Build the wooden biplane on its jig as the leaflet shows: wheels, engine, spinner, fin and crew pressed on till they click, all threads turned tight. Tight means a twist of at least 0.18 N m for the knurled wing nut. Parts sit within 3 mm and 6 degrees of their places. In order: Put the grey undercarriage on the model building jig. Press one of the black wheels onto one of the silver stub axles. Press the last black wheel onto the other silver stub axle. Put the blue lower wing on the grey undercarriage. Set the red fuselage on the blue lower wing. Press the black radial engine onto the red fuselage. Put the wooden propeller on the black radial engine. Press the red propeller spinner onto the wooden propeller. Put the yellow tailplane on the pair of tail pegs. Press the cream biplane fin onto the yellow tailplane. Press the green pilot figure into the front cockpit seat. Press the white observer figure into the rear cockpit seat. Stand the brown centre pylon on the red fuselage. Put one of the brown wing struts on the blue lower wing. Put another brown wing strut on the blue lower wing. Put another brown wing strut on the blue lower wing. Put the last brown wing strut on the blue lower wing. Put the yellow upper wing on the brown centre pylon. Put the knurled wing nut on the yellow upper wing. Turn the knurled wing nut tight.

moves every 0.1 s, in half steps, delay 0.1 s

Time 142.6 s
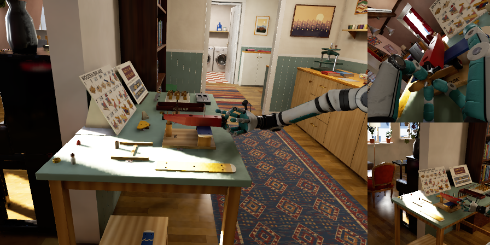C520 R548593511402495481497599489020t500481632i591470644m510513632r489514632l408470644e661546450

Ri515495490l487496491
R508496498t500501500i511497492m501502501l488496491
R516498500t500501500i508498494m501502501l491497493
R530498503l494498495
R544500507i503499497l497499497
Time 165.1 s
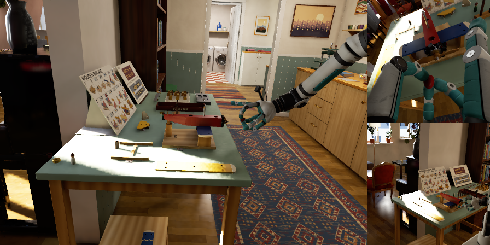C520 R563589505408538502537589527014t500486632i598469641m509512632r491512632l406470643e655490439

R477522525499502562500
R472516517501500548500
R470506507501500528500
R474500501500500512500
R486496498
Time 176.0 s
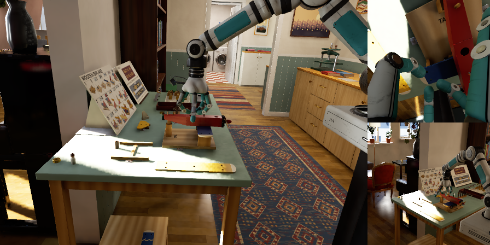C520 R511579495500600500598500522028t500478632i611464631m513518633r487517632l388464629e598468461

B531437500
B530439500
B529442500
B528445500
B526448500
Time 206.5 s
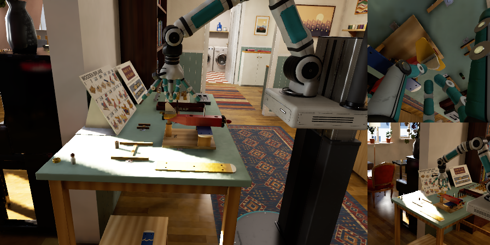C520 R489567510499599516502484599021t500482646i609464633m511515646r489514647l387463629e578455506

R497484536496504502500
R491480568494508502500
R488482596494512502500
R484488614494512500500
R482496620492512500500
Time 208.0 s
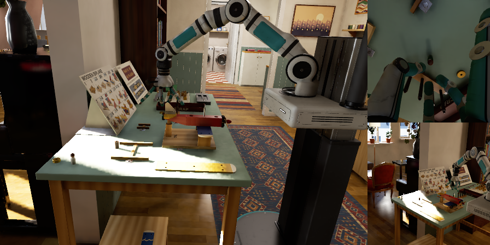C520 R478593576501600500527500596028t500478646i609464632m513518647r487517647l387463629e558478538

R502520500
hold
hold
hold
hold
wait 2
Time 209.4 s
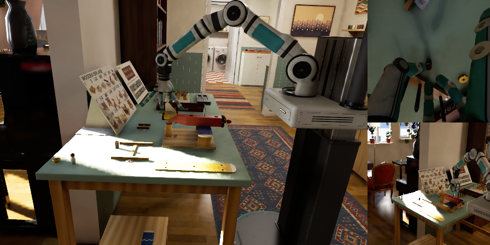C520 R477599576500600500527500596028t500478646i609464632m513518647r487517647l387463629e556482539

R502544500
R502536500
R502522500
hold
hold
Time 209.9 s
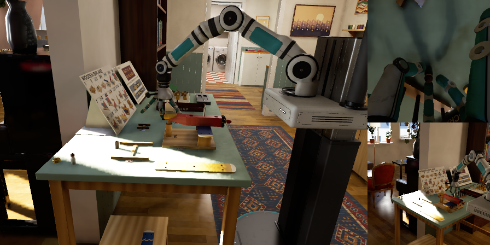C520 R477608576500600500527500596028t500478646i609464632m513518647r487517647l387463629e553486541

R502498500t500501500m499499500r501498500
Rt500504500m497496500r503495500
Rt500504500
Rt500504500m497496500r504495499
Rt500504500m497496500r504495499
Rt500504500m497496500
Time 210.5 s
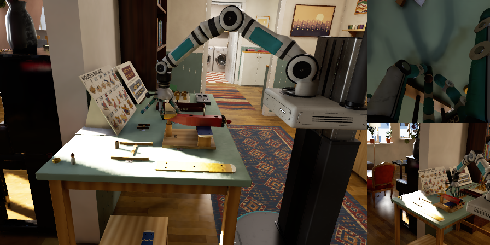C520 R477608576500600500527500596019t500482646i609464632m510514647r490513647l387463629e553487541

Rt500504500m497496500r503496500
Rt500505500m497495500r503496500
Rt500499500m496495500r500501500
Rt500503498i503499497m498497498r502498498
Rt500507495i501500499m496495495r504494495l503501502
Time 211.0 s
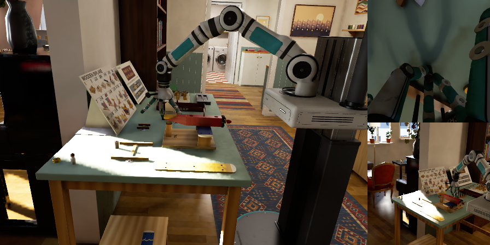C520 R477608576500600500527500596010t500485647i609464632m507510648r493509648l387463629e553486541

R502500498t500509495i497501502m496495495r505494496l506502506
Ri495502504l508503507
Ri495502504l507502506
Ri497501502l506502504
R502492500
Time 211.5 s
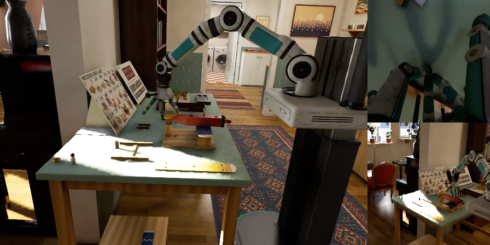C520 R477608576500600500527500596008t500486646i601467639m507509647r493509646l395466636e553486540

R502486500
R502472500i502499499l499500499
R502462500
R502462500
R502472500
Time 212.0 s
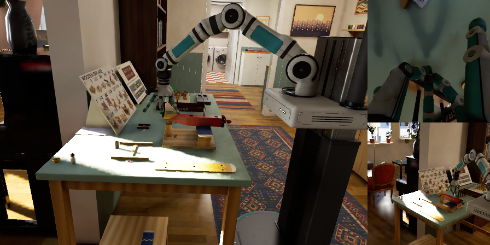C520 R477603576500600500527500596008t500486646i598468641m507509647r493509646l404469643e555484540

R500484500
hold
R502498498
hold
R504496498
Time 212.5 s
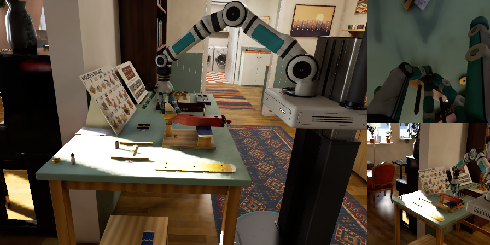C520 R477599576500600500527500596008t500486646i600468640m507509647r493509646l405469643e556482539

R510488494
R518474484
R531452467
R545436453
R555424443r504493496l496498497
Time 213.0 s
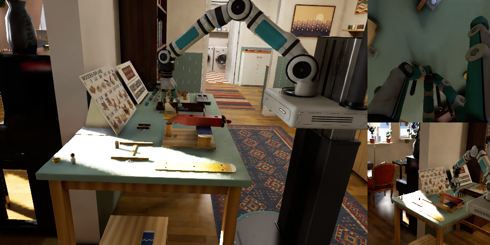C520 R482592571500600500527500596008t500486646i600468640m507509647r493509646l405469643e560476537

R559422437t500508496m495494495
R565430431500500500500t500510495m494493495r505492495
R571444425m494493495
R577460421
R580476418500500498500
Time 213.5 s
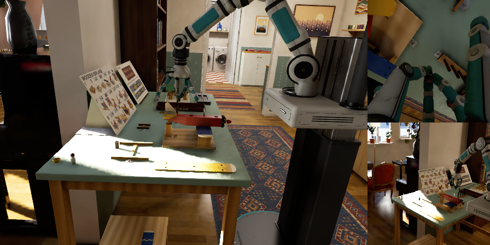C520 R500574552499600501527499596008t500487646i600468640m507509646r493508646l405469643e578457525

R580488414502500498500
R580496414
R582498414
R582498414
R580498416
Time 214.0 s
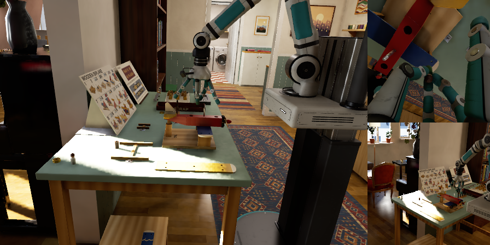C520 R522572529499600502527498596008t500487646i600468640m507509646r493508646l405469643e598447514

R577500423500500500500
R561506437
R545512453
R525520474r506492494
R512524490
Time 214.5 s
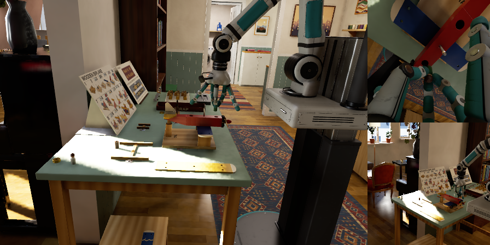C520 R538574512499600503527497596008t500487646i600468640m507509646r493508646l405469643e614443509

R504518500
hold
hold
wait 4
R500500504
hold
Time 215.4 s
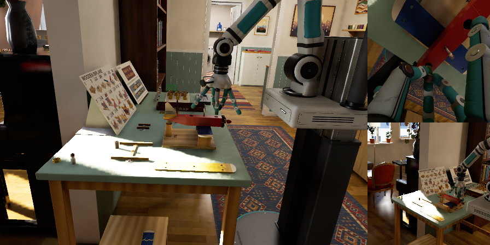C520 R539577511499600503527498596008t500487646i600468640m507509646r493508646l405469643e612444509

hold
hold
R502504500
R502508500
R500510502
R500508502
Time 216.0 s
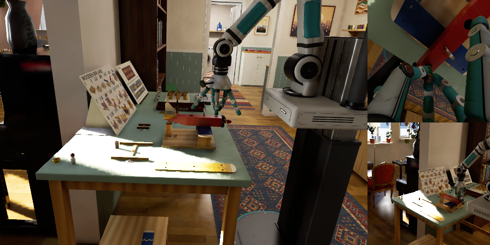C520 R539578511499600503527498596008t500487646i600468640m507509646r493508646l405469643e611444509

R502508502
R502508502
hold
hold
hold
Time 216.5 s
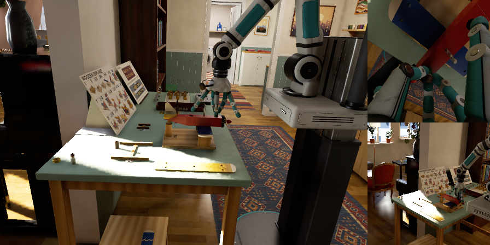C520 R539581511499600503527498596008t500487646i600468640m507509646r493508646l405469643e609444509

R502502502
R502506502
R500508502
R500508500
R500506500
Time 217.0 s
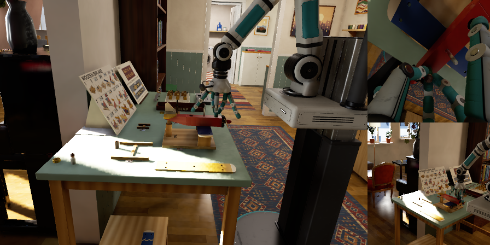C520 R539582511500600503527498596008t500487646i600468640m507509646r493508646l405469643e608444509

R502504502
R502506502
R500506502
R500506502
hold
Rm495494496
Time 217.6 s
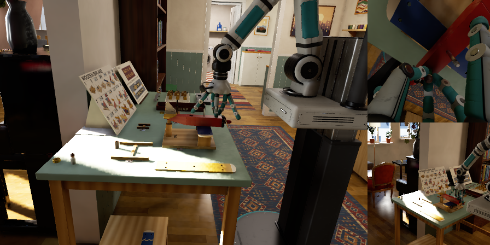C520 R539583511499600503527498596007t500487646i600468640m506509646r493508646l405469643e607444509

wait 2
R500502502
R500498502
R500496502
R500492502
hold
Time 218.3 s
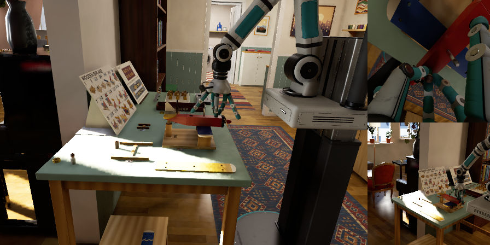C520 R539582511500600503527498596008t500487646i600468640m507509646r493508646l405469643e607444509

hold
hold
R502500502t500517489i501500499m491488491r510486490l494498496
R502502502r510487490l496499497
Rt500505497i501500500m497496497r503496497l499500499
Rt500499500m500501500r500501500l502501501
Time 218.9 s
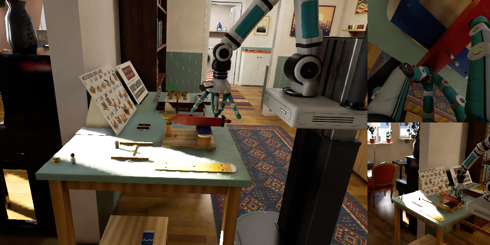C520 R539582511499600503527498596007t500487646i600468640m507509646r493508646l403468642e608444509

Rt500499500i499500501m501501500r499501500
Rt500499500m501501500
Rt500499500r499501500
Rt500497500i503499498m502503500r498504500l492497495
Rt500493500i505498496m504506500r496507500l488496492
Rt500493500i508497494m505507500r496507500l484495489
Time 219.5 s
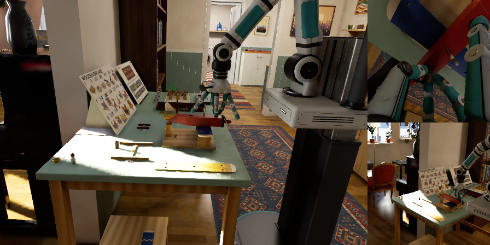C520 R539582511499600503527498596015t500483646i601467639m509512647r491511646l407469644e608444509

Rt500496500i507498494l489497492
Rl488496490
hold
Ri505499496l494498494
R502490500
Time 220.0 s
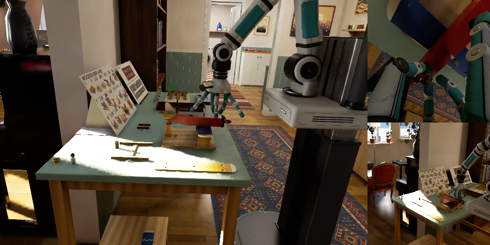C520 R539582511499600503527498596028t500478646i604466637m513518647r487517646l390464632e608444509

R502478500i504498497l498499498
R500460502i504498497
R502448502i504498496
R502452500i504499496
R502466500i504499497
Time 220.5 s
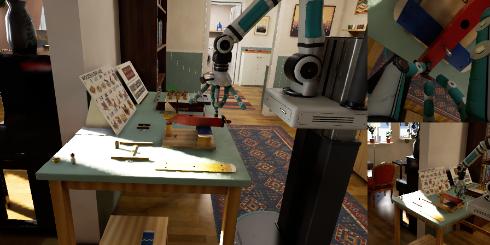C520 R539573511499600503527498596028t500478646i610464632m513518647r487517646l387463629e615443509

R502484502
hold
hold
hold
R500498502 B499503500
B497509500
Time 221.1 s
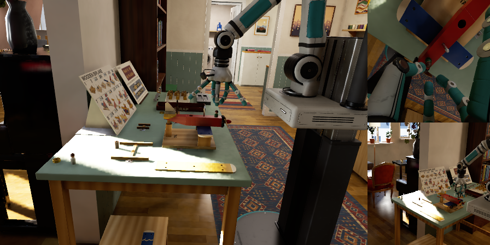C520 R539570511499600503527498596028t500478646i613463629m513518647r487517646l387463629e618443508

B494515500
B492520500
B489526500
B487532500
B486536500
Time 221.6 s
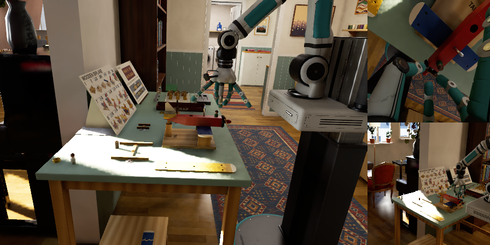C520 R542570503500600502527498596028t500478646i613463629m513518647r487517646l387463629e622443500

B485540501
B483544501
B481548500
B480550500
B479552500
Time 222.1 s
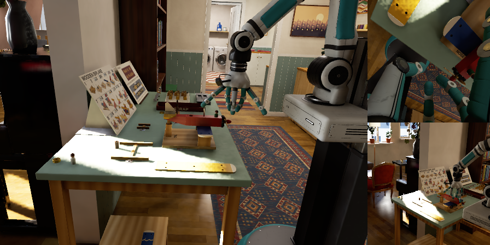C520 R551570480499600502527498596028t500478646i613463629m513518647r487517646l387463629e631443477

B479553500
B479554500
B479554501
B479553501
B480551500
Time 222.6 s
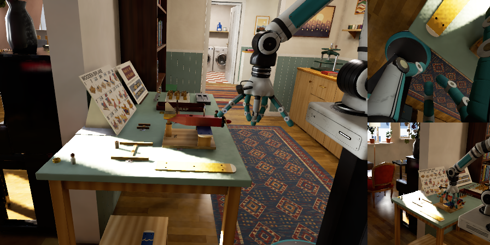C520 R563570450499600503527498596028t500478646i613463629m513518647r487517646l387463629e642443448

B481549500
B482547500
B483543500
B485539500
B487534501
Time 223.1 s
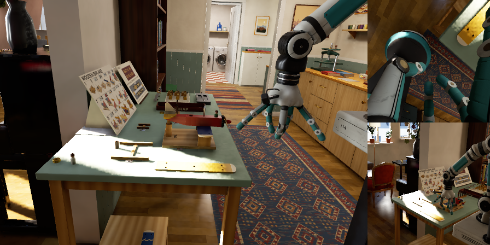C520 R574570424499600503527498596028t500478646i613463629m513518647r487517646l387463629e653443422

B488529500
R500500502 B490523500
B493518500
B496512500
B498506500
